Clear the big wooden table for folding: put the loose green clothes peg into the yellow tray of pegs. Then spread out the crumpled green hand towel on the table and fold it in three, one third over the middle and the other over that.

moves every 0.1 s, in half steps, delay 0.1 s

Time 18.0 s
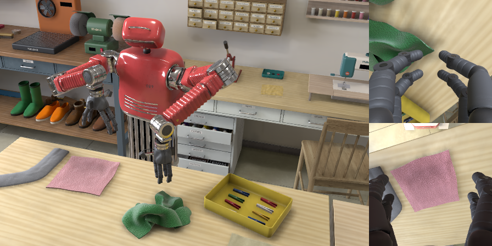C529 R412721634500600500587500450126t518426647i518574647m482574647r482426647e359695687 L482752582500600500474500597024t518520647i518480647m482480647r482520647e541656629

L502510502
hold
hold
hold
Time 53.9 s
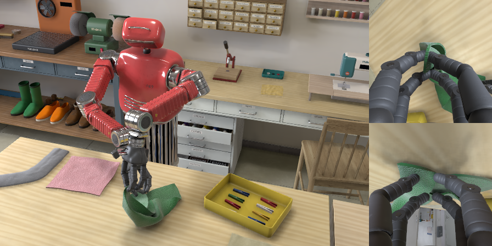C529 R462765578537575446579505561020t518476647i518512648m482508647r482492647e393717677 L458724533490594467441521578000t517500645i518490646m482496647r482505646e513665619

Ri500492499m500494500r500506500
Ri500492499m500494500r500506500
Ri500492499m500493499r500507499
Rt500511496i500483491m500483491r500517491
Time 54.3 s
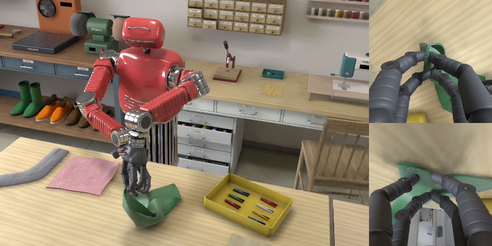C529 R462765578537575446579505561016t518475647i518507648m482506649r482494649e393717677 L458724533490594467441521578000t517500645i518490646m482496647r482505646e513665619

Rt500523491i500469480m500468479r500532479
Rt500532485i500462469m500458466r500542466
Rt500528487i500467474m500459468r500541468
hold
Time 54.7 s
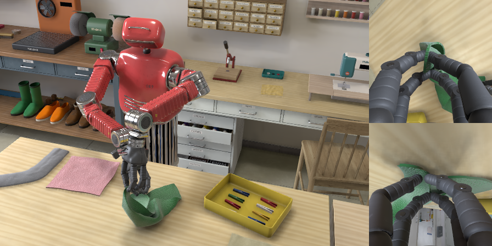C529 R462765578537575446579505561001t518482645i518499644m482504647r482495648e393717677 L458724533490594467441521578000t517500645i518490646m482496647r482505646e513665619

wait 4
R502488502504506496500
R502474502509510493500
R500460504511514489500i500467474r500541468
R493452505513518489500e492472497
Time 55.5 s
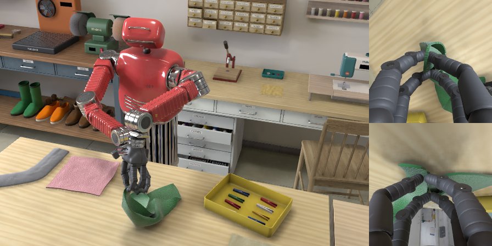C529 R462762578537576447582499557000t518482645i518499644m482504647r482495648e393715677 L458724533490594467441521578000t517500645i518490646m482496647r482505646e513665619

R487450507513518489500e488470497
R483454508513516489500
R483462508511514491500
R485470506509512493500
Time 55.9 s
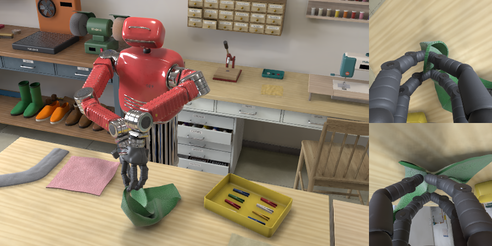C529 R460753579537578449588489547000t518482645i518499644m482504647r482495648e391711676 L458724533490594467441521578000t517500645i518490646m482496647r482505646e513665619

R491482505
hold
R500496502500500500500
hold
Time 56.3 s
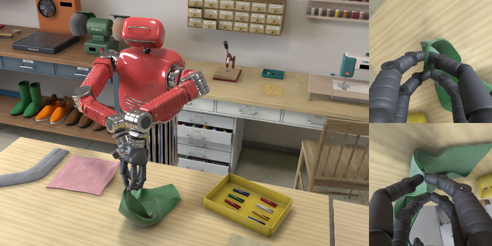C529 R457750580537579451590484542000t518482645i518499644m482504647r482495648e389709676 L458724533490594467441521578000t517500645i518490646m482496647r482505646e513665619

hold
hold
hold
hold
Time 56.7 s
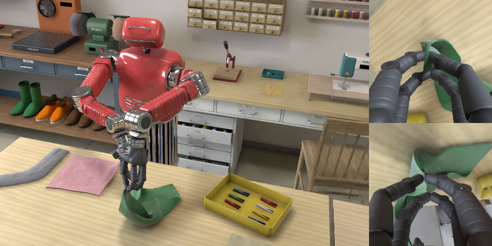C529 R457750580537579451590484542000t518482645i518499644m482504647r482495648e389709676 L458724533490594467441521578000t517500645i518490646m482496647r482505646e513665619

hold
hold
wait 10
R498498502502506496500 L500506498498502500500
R494498503507512493500 L498516496494506501500
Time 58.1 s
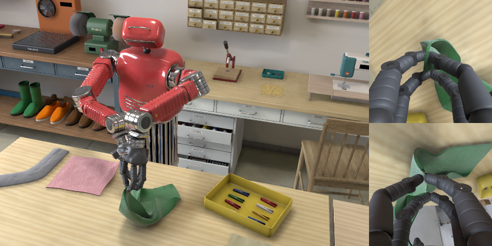C529 R457750580537579451590484541000t518482645i518499644m482504647r482495648e389709676 L458724533490594467441521578000t517500645i518490646m482496647r482505646e513665618

R487500505509520489500 L497530492490508501500
R483500506512524487500 L497538488488510503500
R481500506514526485500 L496546485486512502500
R481500506516528484500 L496552483484512502500
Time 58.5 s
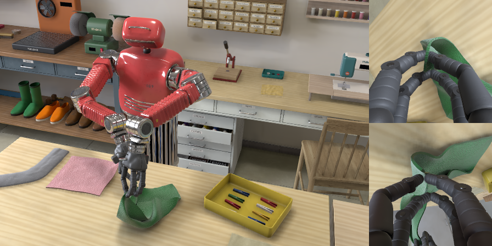C529 R455750581536579451593475528000t518482645i518499644m482504647r482495648e387710677 L457731531487592462445525580000t517500645i518490646m482496647r482505646e515667618

R483500506516528484500 L496554483484512502500
R481500506514528483500 L494554483484512502500
R479500506514528483500 L494554481483514504500
R479502506516528484500 L496554481483514504500
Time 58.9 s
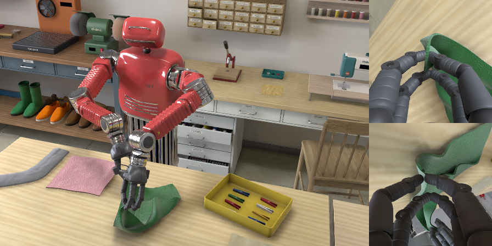C529 R450751582536580452592460502000t518482645i518499644m482504647r482495648e383713678 L455744526481586452453535581000t517500645i518490646m482496647r482505646e517674616

R483500504514526483500 L498546484486512502500e496520496
R485500506514526485500e485502504 L497538488486510502500e487504494
R485500506511520489500 L495526491490506501500e484500500
R492498503507514493500 L498518496494504501500e488502499
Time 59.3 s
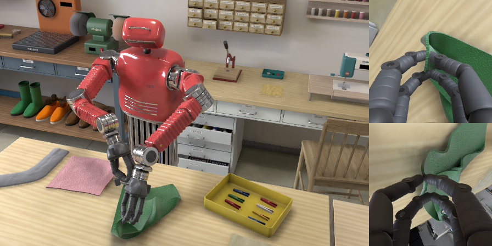C529 R446752583536581454585451480000t518482645i518499644m482504647r482495648e381713679 L454754522475580445459542581000t517500645i518490646m482496647r482505646e515677615

R498498502 L500510498e492502499
R500496502 L502500500498502500500
R500496502500500500500
hold
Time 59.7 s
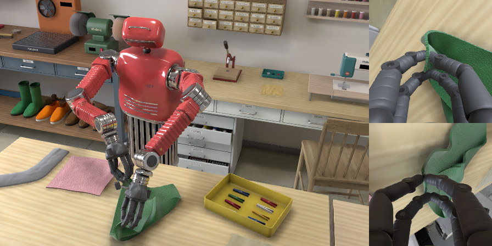C529 R445752583536581454583449475000t517482645i518499644m482504647r482495648e381713679 L454757522474579444460544581000t517500645i518490646m482496647r482505646e515677615

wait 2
Lt501476484i500537475m500538471r500463472
Lt501489492i500525486m500524483r500477484
Lt501512500i500500498m500496497r500503497
Lt501524501i500483501m500478500r500521500
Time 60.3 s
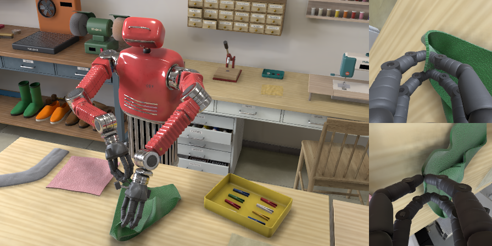C529 R445752583536581454582449475000t517482645i518499644m482504647r482495648e381713679 L454756522474579444460544581000t517501645i518490646m482496647r482505646e515677615

Lt501526502i500480501m500477502r500522502
Lt501518501m500482502r500518502
Lt501506500i500493500
Li500499500
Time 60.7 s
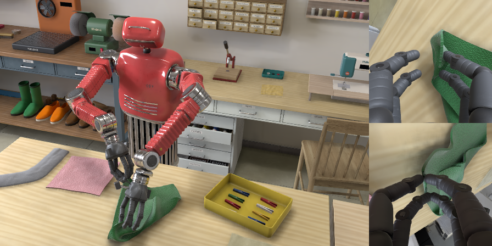C529 R445752583536581454582449475000t517482645i518499644m482504647r482495648e381713679 L454756522474579444460544581039t518528647i518473647m482475647r482525647e515677615

Lt500499500
hold
R500498502500502498500 L502494502
R500498504502506496500 L503484506
R497498506505512494500 L507472513
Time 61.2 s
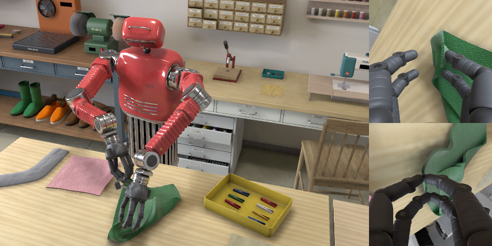C529 R445752583536581454582449475000t517482645i518499644m482504647r482495648e381714679 L454756522474579444460544581040t519528646i518472647m482472647r482528647e515677615

R495500507509518491500 L510458519500498500500
R493500507512522487500 L515450526
R491500507512526485500 L520446539502500500500
R491502509514530483500 L526448551508500499500
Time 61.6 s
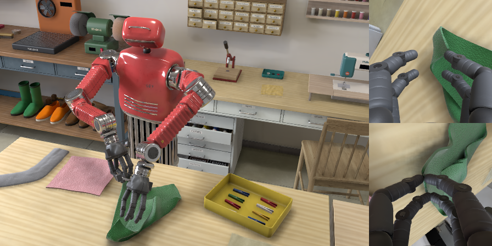C529 R444753584536581454573445459000t517482645i518499644m482504647r482495648e379715680 L457748526474579444460544580040t519528646i518472647m482472647r482528647e521667618

R493502509514530483500 L531460562515498494500
R493502509514530483500 L532476568521498490500
R491502509514530483500 L534488572523498491500
R491502509514530483500 L534492572525500491500
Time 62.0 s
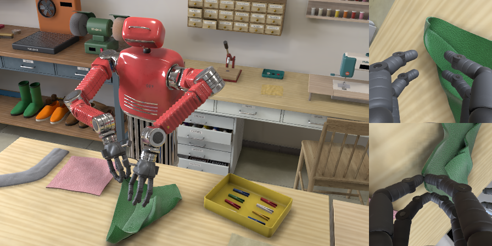C529 R442754586536581454554442439000t517482645i518499644m482504647r482495648e377718681 L463741539479586453460536584040t519528646i518472647m482472647r482528647e531660623

R491502509514530483500 L536494575525500489500
R491502509514528483500 L534494572523498489500
R491502509514528483500 L534494572523498491500
R493502507514530485500 L534494572523498491500
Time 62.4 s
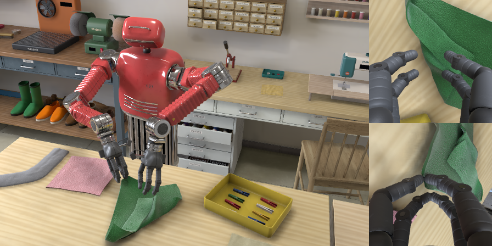C529 R440755587536582455534444425000t517482645i518499644m482504647r482495648e376720682 L470740553485593466462526589040t519528646i518472647m482472647r482528647e536658626

R491502509514530483500e489508505 L536494575523498489500
R491502509514530483500 L534494574523500489500
R489502509514530483500 L534498574525500491500
R493502509514530483500 L534502570525498491500
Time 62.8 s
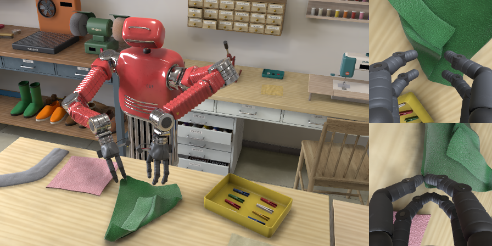C529 R438756588536582455510449414000t517482645i518499644m482504647r482495648e374722684 L478740569492598482463514592040t519528646i518472647m482472647r482528647e542655630

R493502509514530483500 L534514568523498491500
R491502509514530483500 L531524564519498490500
R491502507512528485500 L524532551
R493500507512526485500 L520536539504500498500
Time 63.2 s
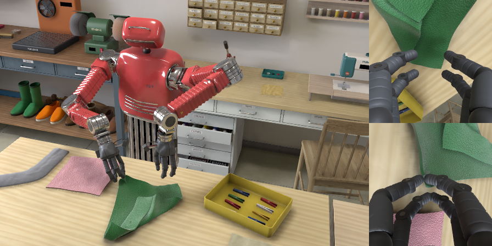C529 R436757590537582456484459410000t517482645i518499644m482504647r482495648e373725685 L485743584499600498462502593040t519528646i518472647m482472647r482528647e547656632

R493500507512524487500 L516536532
R493500507509520489500 L513532526
R495500506507514493500 L508526515
R498500504505510494500 L507520511
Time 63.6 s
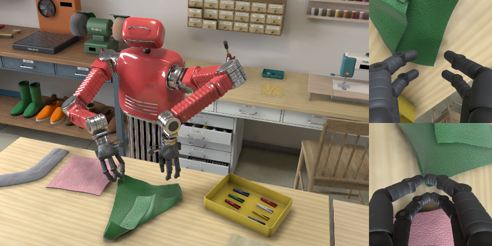C529 R435758591537582456465468412000t517482645i518499644m482504647r482495648e373728686 L489751591500600500462500593040t519528646i518472647m482472647r482528647e551658633

L503510506
L502500504
R500496502500500500500
hold
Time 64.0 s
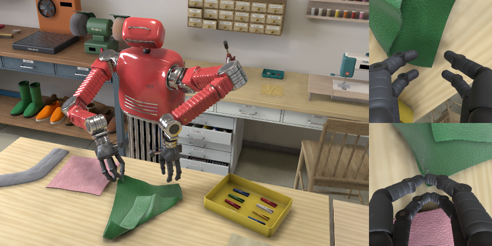C529 R434758592537582456460471413000t517482645i518499644m482504647r482495648e372728687 L490754592500600500462500593040t519528646i518472647m482472647r482528647e552659633

hold
L500498500
L502504500500506500500
L502512500498514500500
L504522498496522500500
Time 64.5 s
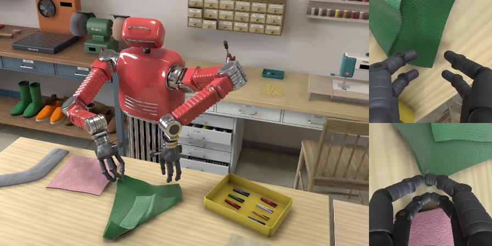C529 R434758592537582456460471413000t517482645i518499644m482504647r482495648e372728687 L490755592500600500465500594040t519528646i518472647m482472647r482528647e552660632

L504528498496528500500
L504526498496526500500
L504524498498522500500
L502526500498514500500
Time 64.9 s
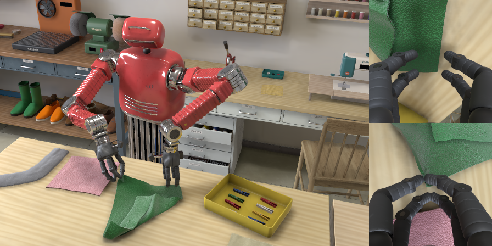C529 R434758592537582456460471413000t517482645i518499644m482504647r482495648e372728687 L491761591500600497483503599040t519528646i518472647m482472647r482528647e552662631

L500524500
L502524502
L502522500
L502512502
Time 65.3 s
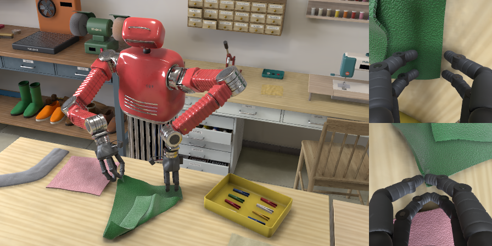C529 R434758592537582456460471413000t517482645i518499644m482504647r482495648e372728687 L491767591500600496487504599040t519528646i518472647m482472647r482528647e551664629

L500502502
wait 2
Lt500499500i500501500m500501500r500498500
Lt500496500i500504500m500505500r500495500
Lt500496500r500495500
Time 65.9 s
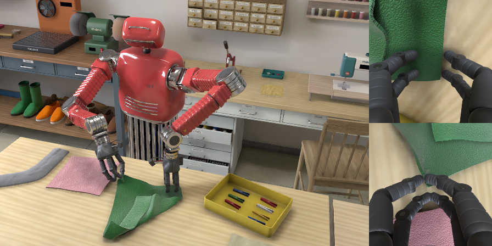C529 R434758592537582456460471413000t517482645i518499644m482504647r482495648e372728687 L491768591500600496487504599040t519528646i518472646m482472646r482528647e550665629

Lt500496500i500504500r500495500
Lt500496500i500504500m500505500r500495500
Lt500496500i500504500r500494499
Lt500496500i500504500m500505500r500494499
Lt500495500i500505500r500494499
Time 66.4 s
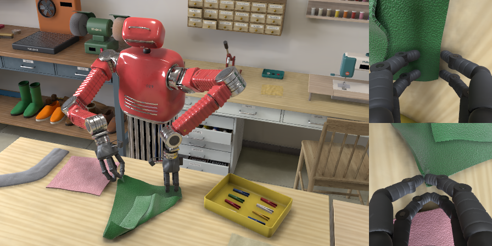C529 R434758592537582456460471413000t517482645i518499644m482504647r482495648e372728687 L490768591500600496487504599030t519522647i518476647m482476647r482523647e550665629

Lt500495500m500505500
Lt500494500i500506500m500501500r500494500
Lt500494499
Lt500495499i500502499r500493499
Lt500498499r500492499
Lr500492499
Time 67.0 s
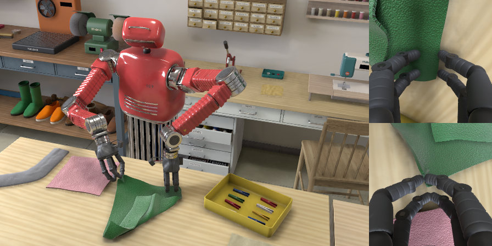C529 R434758592537582456460471413000t517482645i518499644m482504647r482495648e372728687 L490767591500600496487504599027t519518647i518476647m482474647r482520648e550665629

Li500501499m500502499r500492498
Li500501500r500491499
Lt500493497i500510497m500511497r500488495
Lt500482492i500526490m500527490r500474487
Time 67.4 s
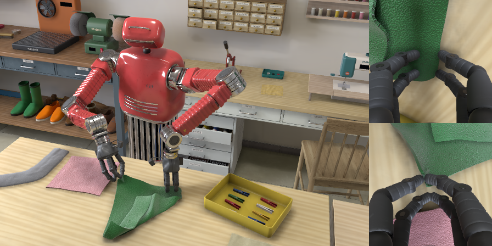C529 R434758592537582456460471413000t517482645i518499644m482504647r482495648e372728687 L490768591500600496487504599027t519518647i518475647m482473647r482516648e550665629

Lt500473486i500538481m500539481r500463476
Lt500476487i500533482m500534482r500468479
R502496502 Lt500483491i500523488r500475484
hold
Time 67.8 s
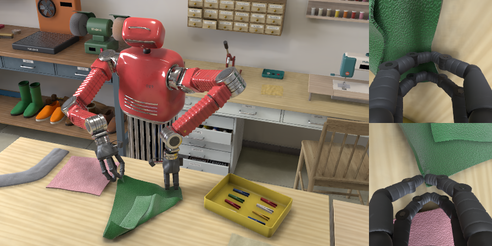C529 R434758592537582456460471413000t517482645i518499644m482504647r482495648e372728687 L491768591500600496487504599000t519504642i518495640m482490642r482499640e550665629

Lt500482490i500523486m500528484r500475483
Lt500481490i500524486m500529484r500474483
Lt500481489r500474482
Li500525485m500530483r500473482
hold
L502490500502500500500t500490494i500515492m500520490r500485490
L502482500504500500500t500510502i500494502m500499500r500509502
L500480498506498501500t500523504i500479505m500483503r500527505
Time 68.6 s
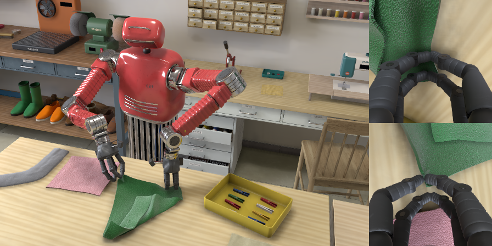C529 R434758592537582456460471413000t517482645i518499644m482504647r482495648e372728687 L491767591500600497487503599000t519505643i518494641m482490643r482500642e550665629

L501482494t500523503i500477505m500481503r500528504
L503486488502500500500
L506492483m500493501
L506496483
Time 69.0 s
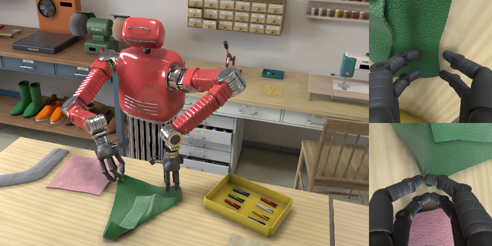C529 R434758592537582456460471413000t517482645i518499644m482504647r482495648e372728687 L491764589500600500487500599038t519528646i518474646m482473646r482526646e550664629

L504498482
L504498482
L504500482
L503504488
